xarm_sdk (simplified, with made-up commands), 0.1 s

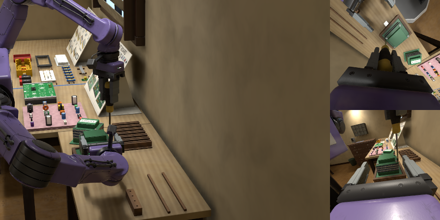R 380 -99 922, 2 100 0, 100 -2 0, 94. L 427 -25 1033, 0 0 -100, -55 83 0, 34. Base. Camera 120 -1618 1591, 28 90 -35, 96 -29 2
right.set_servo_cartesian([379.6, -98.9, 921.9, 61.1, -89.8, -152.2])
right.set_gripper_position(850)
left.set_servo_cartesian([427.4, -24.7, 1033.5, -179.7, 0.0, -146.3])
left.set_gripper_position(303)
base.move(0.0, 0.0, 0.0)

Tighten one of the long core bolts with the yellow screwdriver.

right.set_servo_cartesian([379.5, -99.0, 922.0, 62.5, -89.8, -153.5])
left.set_servo_cartesian([426.4, -25.7, 1033.4, -179.7, 0.0, -157.3])
left.set_gripper_position(0)
base.move(0.0, -0.1, 0.0)
